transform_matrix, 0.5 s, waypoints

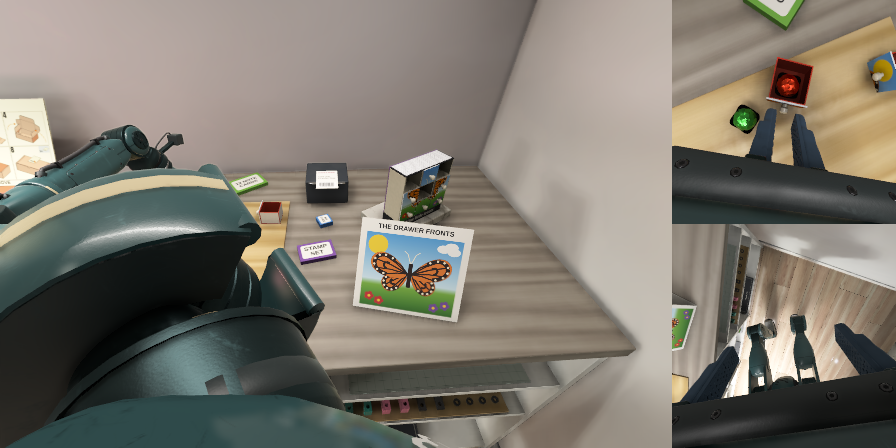R 403 -106 351, 0 0 -100, 0 -100 0, 110. L 108 769 71, 39 17 -90, 39 -92 0, 19. Base. Head 57 40. Camera 76 71 505, 42 64 -65, 84 -55 0
right matrix: 1.000 -0.002 0.000 0.403 -0.002 -1.000 0.001 -0.106 0.000 -0.001 -1.000 0.351; gripper: 0.110
left matrix: 0.833 0.391 0.391 0.108 0.353 -0.920 0.168 0.769 0.426 -0.002 -0.905 0.071; gripper: 0.019
base: 0.000 0.000 0.000
head: 0.988 0.705

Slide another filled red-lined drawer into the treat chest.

right matrix: 1.000 -0.002 0.001 0.403 -0.002 -1.000 0.001 -0.106 0.001 -0.001 -1.000 0.351
left matrix: 0.834 0.392 0.389 0.115 0.354 -0.920 0.167 0.772 0.424 -0.002 -0.906 0.037
head: 0.987 0.705
